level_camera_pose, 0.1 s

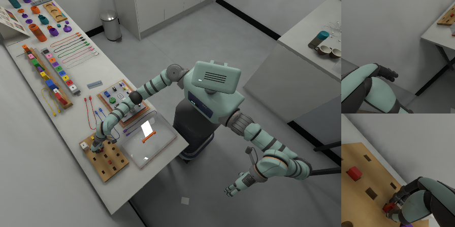R -373 975 218, 0 100 0, -74 0 -67, 8, tips 13 26 105, 20 47 106, 5 47 106. L 313 713 26, 0 100 0, 72 0 69, 81, tips 13 10 103, 18 -89 104, 3 -90 105. Base. Camera 1019, 5 90 44, 100 -6 0
R407744305500600500426500433008t500500500i500500500m500500500 L578678256500600500572500569081t500500500i500500500m500500500 B500500500

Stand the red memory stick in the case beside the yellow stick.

R407744305500600500426500433000t500508497i499498499m500495498
